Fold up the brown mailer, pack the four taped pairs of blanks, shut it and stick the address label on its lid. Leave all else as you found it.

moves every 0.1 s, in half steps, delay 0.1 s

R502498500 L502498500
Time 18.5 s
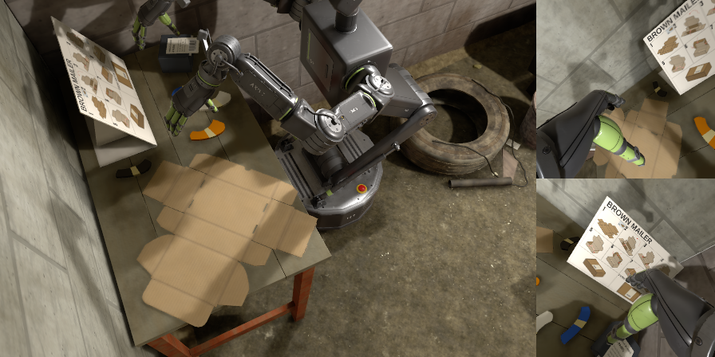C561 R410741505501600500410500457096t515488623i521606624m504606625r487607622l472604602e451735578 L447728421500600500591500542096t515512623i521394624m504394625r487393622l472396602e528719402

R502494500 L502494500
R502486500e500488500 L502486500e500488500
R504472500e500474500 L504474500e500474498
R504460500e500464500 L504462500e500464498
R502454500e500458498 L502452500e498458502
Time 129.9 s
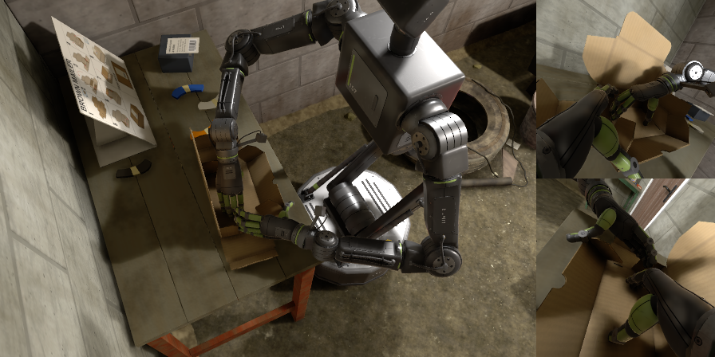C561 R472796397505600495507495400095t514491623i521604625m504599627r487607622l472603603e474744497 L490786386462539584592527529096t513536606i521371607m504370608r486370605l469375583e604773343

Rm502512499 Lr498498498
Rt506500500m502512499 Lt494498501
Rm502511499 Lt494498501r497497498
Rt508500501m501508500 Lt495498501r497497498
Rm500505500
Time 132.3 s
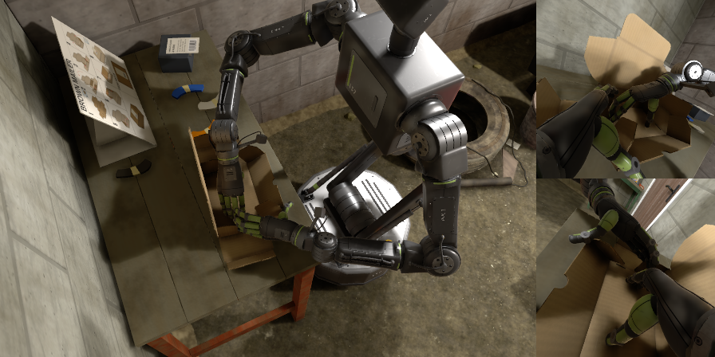C561 R473797396505600496509496400096t516486622i521605624m504607625r487607622l472603603e474744497 L490786385462539584592528528096t515536606i521371607m504370608r487369604l469375584e604774344

hold
Rt504507502
Rt503506501m500485502 Lr497502502
hold
Rt503506501 Lt499499500
hold
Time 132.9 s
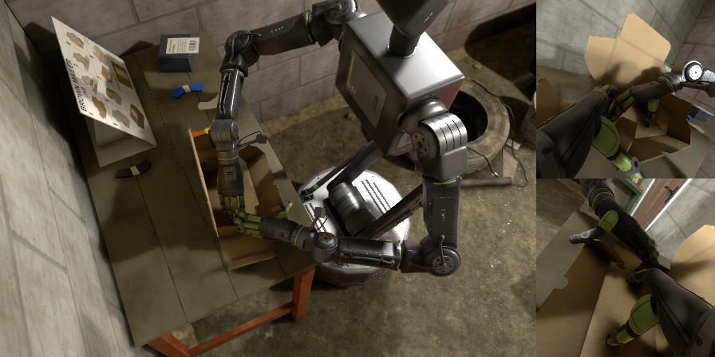C561 R473797396505600496508495400096t515486622i521606624m504606625r487607622l472603603e474744497 L490786385462539584592528529096t515536606i521371607m504370608r488369605l469375583e604774344

Rt504507502 Lr497501501
Rt503507502 Lr497500500
hold
Lt499498502
hold
Lr497499500
Lr497499499
Rt503507501m500485502 Ll500501501
Rt502506501
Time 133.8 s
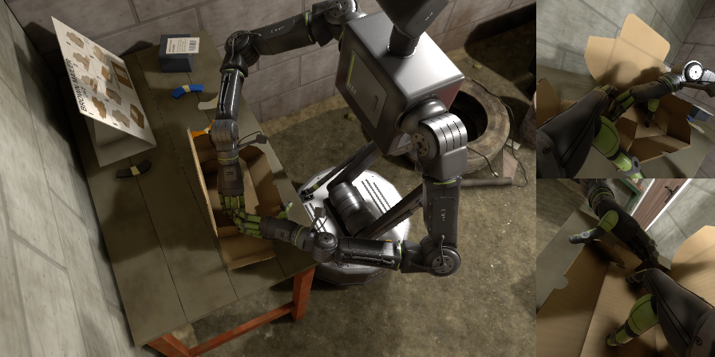C561 R473797396505600496508495400096t515486622i521606624m504606625r487607622l472603603e474744497 L490786385462539584592528529096t515536606i521371607m504370608r488369605l469374583e604774344

hold
Rm500485503 Ll501502502
Lt498499501
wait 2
Ll501501502
hold
Lt498499500l501502503
Ll500501502
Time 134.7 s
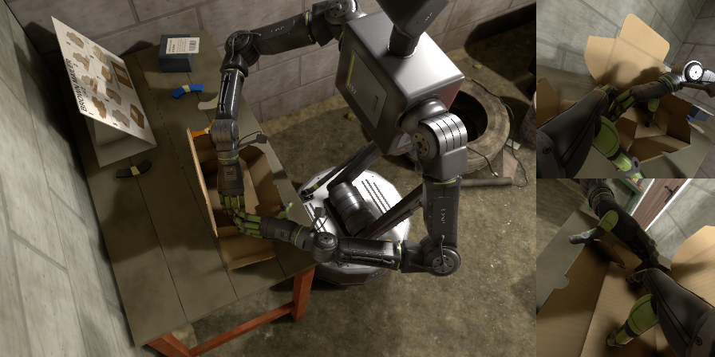C561 R473797396505600496508495400096t515486622i521606624m504607625r487607622l472603603e474744497 L490786385462539584592528528096t515536607i521371607m504370608r488369604l469375583e604774344

hold
hold
Lt499499501l501500500
Rt502506501
Rm501484502 Lr496499499
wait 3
Ll500501501
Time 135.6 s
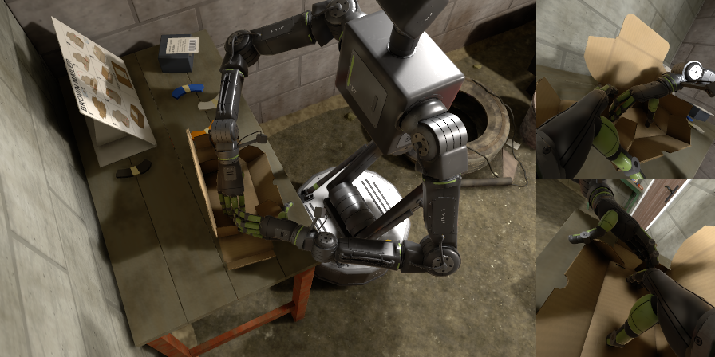C561 R473797396505600496508495400096t515486621i521606624m504607625r487607622l472603603e474744497 L490786385462539584592528528096t515536606i521371607m504370608r488369604l469375584e604774344

Rt501506501
Rm500484502 Lr496499500
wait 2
Lt498499500
hold
Rm500483502
Lr496499499
hold
Ll500500499
hold
Rt501506501
Lt499498502
Ll500499498
hold
Rt500506502
L494498496502506492500
Rt500507502 L494490492504512484500r496498498l500499498
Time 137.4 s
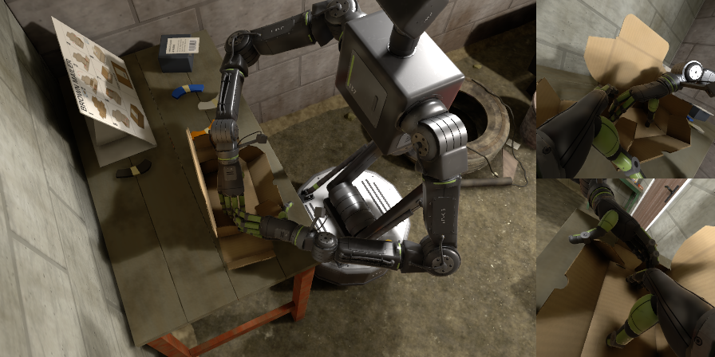C561 R473797396505600496508495400096t515485621i521606624m504606625r487607622l472603603e474744497 L490786385463539584592528528096t515536606i521371607m504370608r488369605l470376584e604773342

L494484488506514480500l500499497
L496484488506514480500t500501499l500498497
L486474488508510474500t501501499l500498496
Rt501507501 L470460488508504466500l500498495e450446448
Rm501484503 L458458486506500464500r495499500l500497495
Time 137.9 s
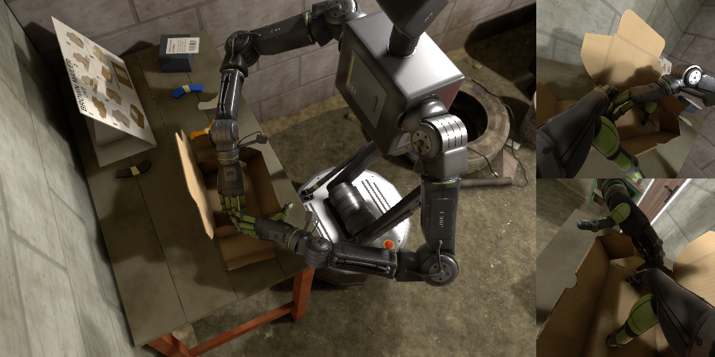C561 R473797396505600496508495400096t515485622i521606624m504606625r487607622l472603603e474744497 L489779383480540589598509519096t514536606i521371607m504370608r488368603l469375583e595763331

L450462484506500468500r496500500l500497495
L446470484506500474500l500498495
L446478484504500480500r496501501
Rt500505501 L446484484504500486500l500498496
L444488482504500488500r497501501l500498496
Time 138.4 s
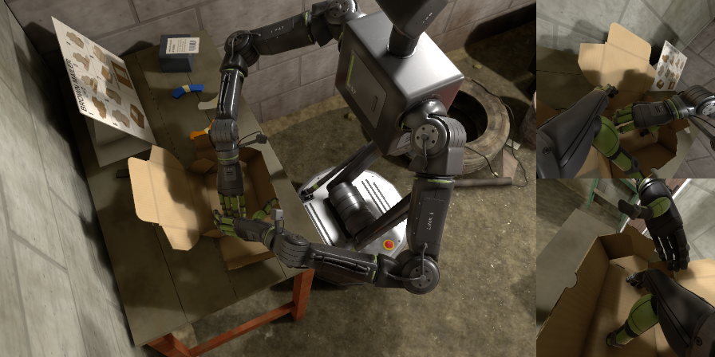C561 R473797396505600496508495400096t515487621i521606624m504606625r487607622l472603603e474744497 L476770378489540591597485519096t515536606i521371607m504370608r486368604l469373581e578757328

L448500484502500490500r499501501
L458512486r501501500l500500499
L476512492500500498500r503500500l500501502
Lr503500500
Rt499506501 L498500500l500501501
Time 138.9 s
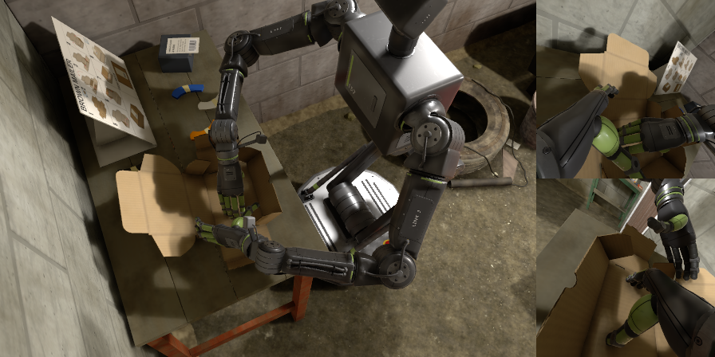C561 R473797396506600496508495400096t516487621i521606624m505606625r487607622l472603603e474744497 L466771375492539591596479518096t515536606i521371607m504370608r486369604l469375583e569757331

Rm499485502
hold
hold
hold
Rt499506501
hold
hold
hold
hold
Rm500485502
hold
hold
Rm500486502
hold
Rt498506501
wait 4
Rm499486502
hold
hold
hold
Rm500486502
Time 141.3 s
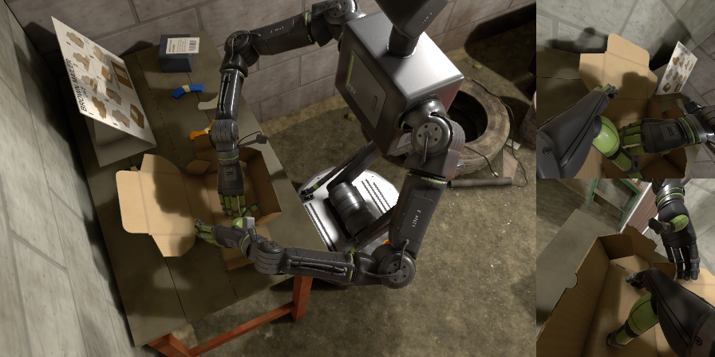C561 R473797396506600496508495400096t515487621i521606624m504606625r487607622l472603603e474744497 L466771375491540591596479518096t515536606i521371607m504370608r487369604l469375583e569757331

hold
hold
hold
hold
hold
hold
Rt499506501
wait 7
Rm500487503
hold
hold
Rt499505501
hold
L502508504500500498500
L506516508500500496500
L510516512
L516514516
L522512516500502500500
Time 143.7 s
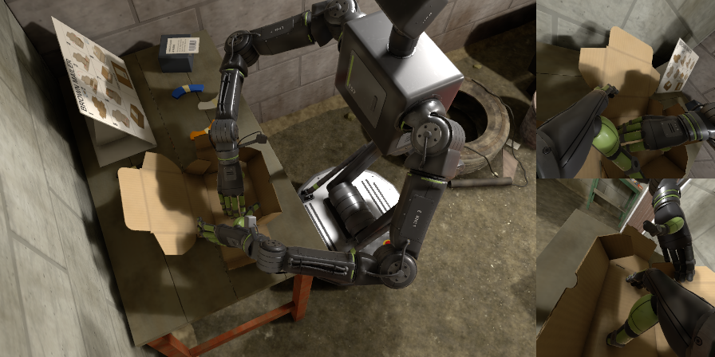C561 R473797396506600496508495400096t515487622i521606624m504606625r487607622l472603603e474744497 L468774377491540591596479518096t515536606i521371607m504370608r490367603l469375583e571758331

L528512512500504504500
L536516510500504508500r496503503
L540518510500506510500r495504503
Rt500505501m500487502 L542520510502508510500r495505504
L540522508502508510500r494505504l500499500
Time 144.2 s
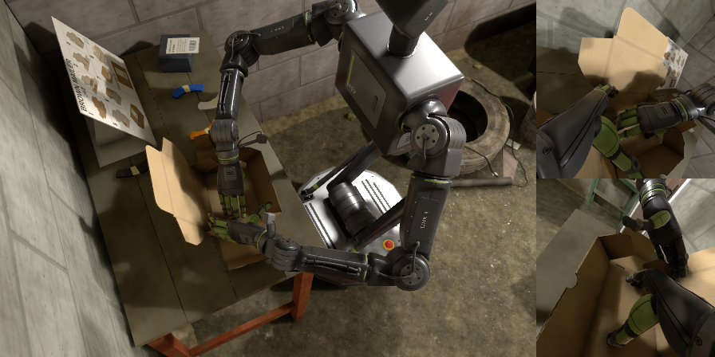C561 R473797396506600496508495400096t515487622i521606624m504606625r487607622l472603603e474744497 L477776379491541591599491514096t515536606i521371607m505370608r492368603l469375583e580761331

L538524508502508508500
Rm501487502 L534526506502506508500r493504503
L528526506502506508500
L522526504502504508500r492501502l501500500
L514520502502504504500r491501501
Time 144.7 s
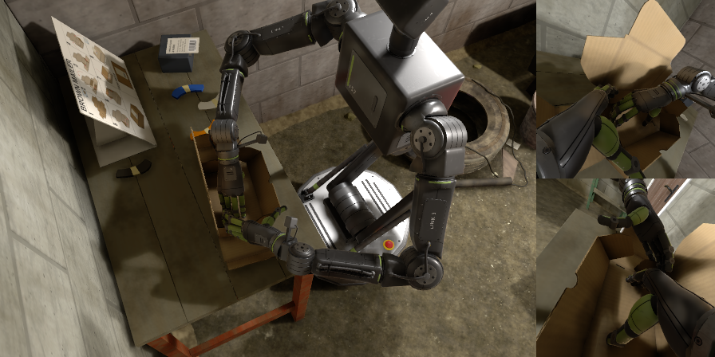C561 R473797396506600496508495400096t515487622i521606624m504606625r487607622l472603603e474744497 L485780380490542590599504509096t515536606i521371607m505370608r492371605l469374582e589765333

L506514502r491500501
L500512502504500494500r490501501
Rm500487502 Lr490501501l501502502
Lr489501501
Lr489501500
Lr488500500l502500500
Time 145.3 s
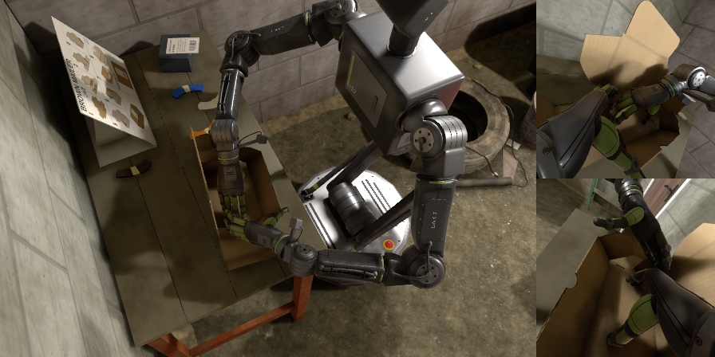C561 R473797396506600496508496400096t515487622i521606624m504606625r487607622l472603603e474744497 L486780380489542590599507508096t515536606i521371607m504370608r490370605l468374582e590766334

Lr487500500
hold
Lr487500500l502501502
Lr486501500l503502502
Lr486501500l503502503
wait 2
Lr486501500l504504504
Ll504504505
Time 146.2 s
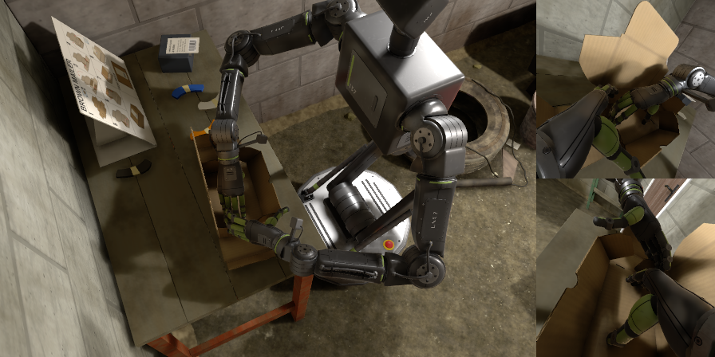C561 R473797396505600496508496400096t515487622i521606624m504607625r487607622l472603603e474744497 L486780380489542590599507508096t515536606i521371607m504370608r488369604l468373581e590766334

hold
Ll505504504
Ll505504505
Rt501505501
Lr485500500
Ll505505506
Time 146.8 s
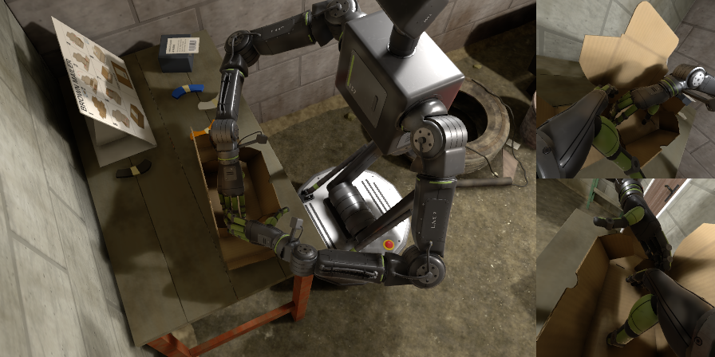C561 R473797396505600496508496400096t515487622i521606624m504606625r487607622l472603603e474744497 L486780380489542590599508509096t515536606i521371607m504370608r488370605l469375583e590766334

hold
Rm501486502
Lr485501499l506505506
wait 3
Lr484499498
hold
hold
Lr484499498l506505505
hold
hold
Lr483499498
Ll507506506
hold
Lr483499498l507505506
Rm500486503
Ll507506507
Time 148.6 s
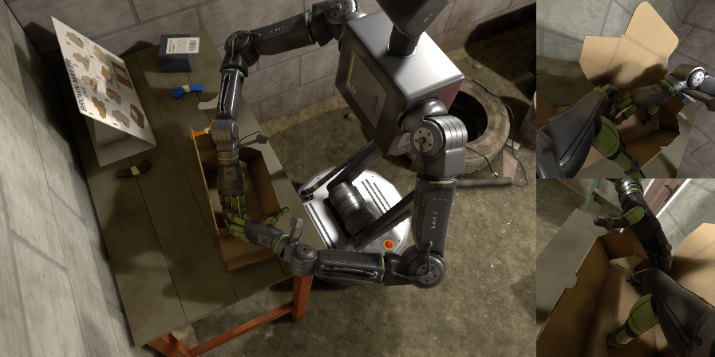C561 R473797396505600496508496400096t515487622i521606624m504607625r487607622l472603603e474744497 L486780380489542590599508508096t515536606i521371607m504370608r488369604l469374582e590766334

Lr483499498
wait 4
Rm501486502 Ll507506506
hold
Ll507507507
hold
hold
hold
Lr482499498
hold
hold
Ll507507508
hold
Rm500486502
Ll507506507
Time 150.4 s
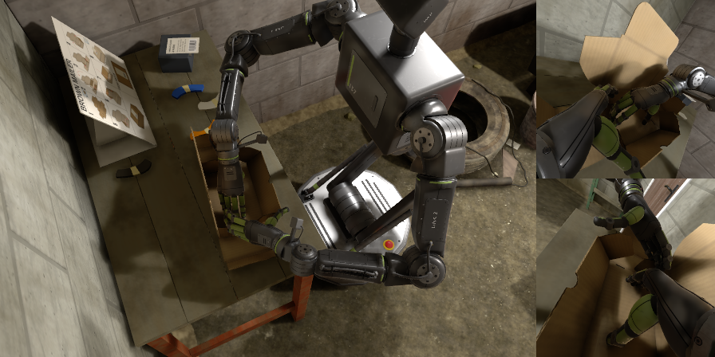C561 R473797396505600496508495400096t515487622i521606624m504606625r487607622l472603603e474744497 L486780380489542590599508509096t515536606i521371607m504370608r488369605l469375584e590766334

hold
Ll507505505
hold
Ll506505505
L502520504506500496500
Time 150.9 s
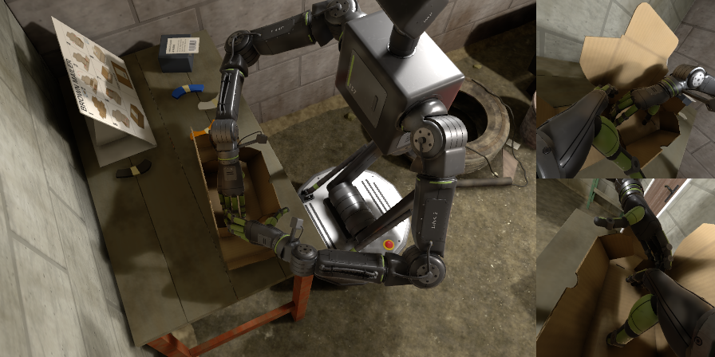C561 R473797396505600496508495400096t515487622i521606624m504606625r487607622l472603603e474744497 L486780380489542590599508509096t515536606i521371607m504370608r488369605l470376585e590766334

Rt501505501 L506530504504500506500r482499497
L508536506504500516500l506503502e516528528
L506540508504500520500r482500498
L502536508504494514500t500493507i500512510m500512510r496514511l503513512
L496528510504488504500t500488510r501516513l502512512
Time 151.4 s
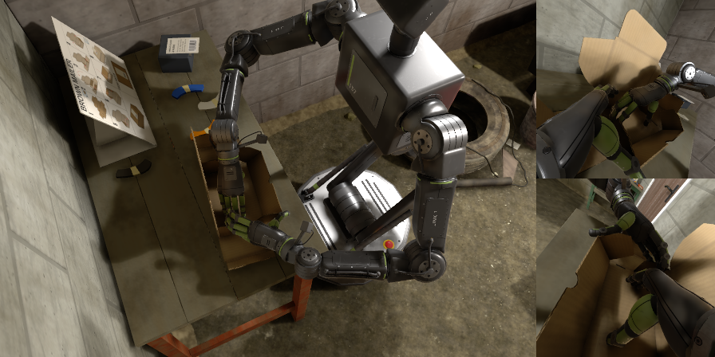C561 R473797396505600496508495400096t515487622i521606624m504606625r487607622l472603603e474744497 L486784380478540589595529510096t515535607i521373609m504372610r487366603l471380589e594773341

L494520512506486496500i500511509m500513509l501513511
L494516514506488492500t501497503i500511508m500513508r497515510l500511508
Rm500489502 L494512512506490492500t501506494i500511507m499512507r495515510l500510507
Rt502505501 L494512508506494492500i500513507m499512506r495515510l500510507
Rm500492502 L494512506t501505495i500513505m499511503r494515509l500506504
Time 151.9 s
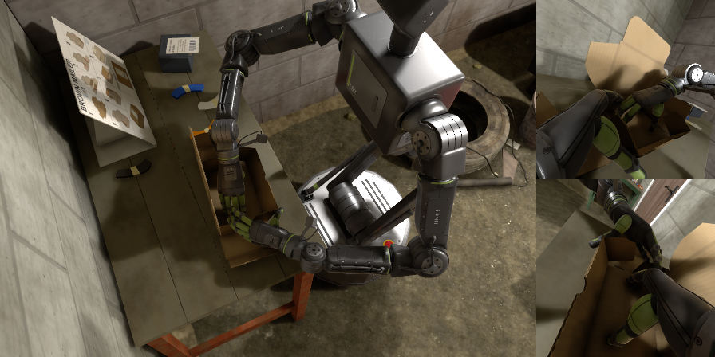C561 R473797396505600496508495400096t515487622i521606624m505602625r487607622l472603603e474744497 L485784381467539586592532521096t514534609i521392623m505392624r493379614l472394601e597775343

L494512502506498490500t501495504i500501500m499498499r494516508l500503502
Rm499493502 L496512500t501492507i500498499m499495498
Rm499494502 L496514500504500490500
Rm499495502 L494514498504500490500t501490506i500503502m498501501r494516505l501503502
L494512496504498488500
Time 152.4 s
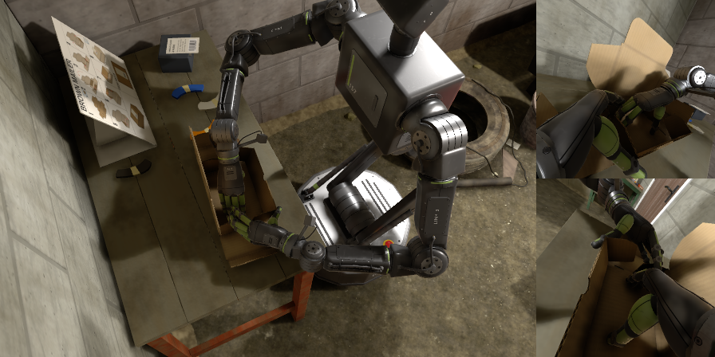C561 R473797396505600496508495400096t515487622i521606624m505603625r487607622l472603603e474744497 L483783381467539586592531522096t515527614i521394624m506393624r494385617l471397603e596774343

Rm499496502 L494512496
Rt502504501m498496502 L494514496t500494503i500505502m498504501r494515504l501503502
Rm498497502 L494514494506500490500
L494514492t500495502m498503500l500503501
Rt503504501m498498502 L492514492t501496501i500502500
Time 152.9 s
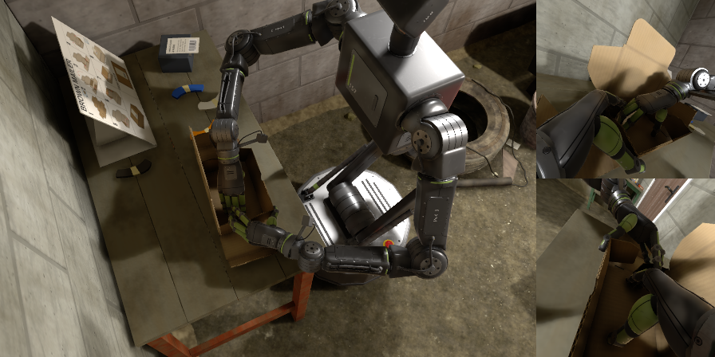C561 R473797397505600496508495400096t514488622i521606624m504603625r487607622l472603603e474744497 L482783380467539586593530522096t514519619i521403627m506399626r494393619l472403606e595773342

Rm498499502 L492514492504498490500t501494502i500502500m498502500r494511502l500501500
L492514492504498488500t501494503i500502500
Rm499499502 L492514492t500494502i500500499m498502499r494508502
Rm499500502 L490514492504500490500t500493502i500499499m498502500r494508502l500499500
Rt504503501 L490514492504500490500t500493502i500499499m498502500
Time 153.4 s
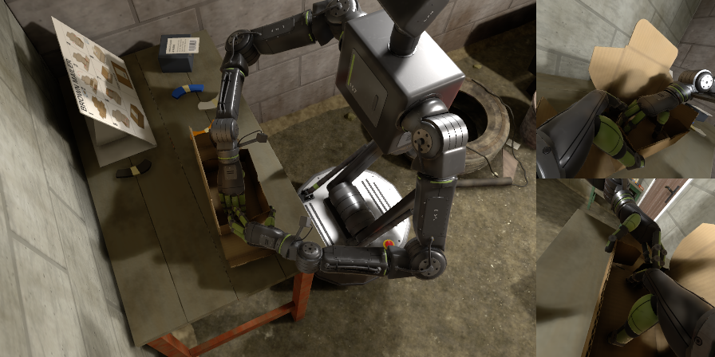C561 R473797397505600496509495400096t514489622i521606624m504604626r487607622l472603603e474744497 L481782379468540586593528522090t515512621i520411628m506404626r494400620l472407608e593772340

Rm499501502 L490514490i500499498r494507501
Rm499501501 L490514490504500490500t500496501m499501499r494506501l501500500
Rm499502501 L490514494t500496501i500499498m499501499r494506501l501501500
Lt500494502i500501499m499503500r494507501l501503501
L494516496t500489504i500509499m499509500r494514501l501510502
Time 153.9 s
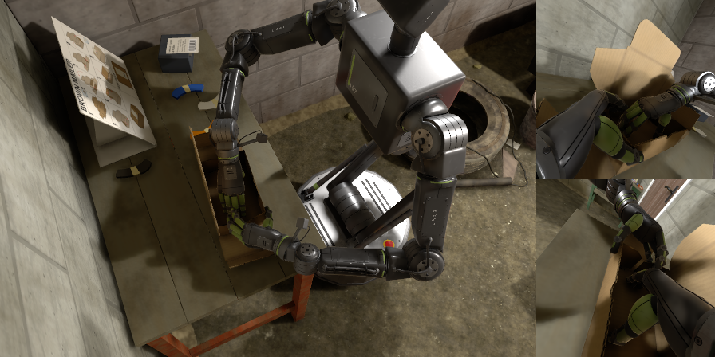C561 R473797397505600496508495400096t515489622i521606624m503604626r487607622l472603603e474744497 L480781378468540586594527522084t515507623i520411627m506407625r493404620l472406607e592772340

Rm500503500 L494516496504500492500t500492503i501507499m499508500
Rt504502501 L496518498t500496502i501503499m499505500
Lt501495502i500498500m499501500
Rm500504500 Lt501496501i500497500
Lm499500500
Rt505502500 Lt500495502
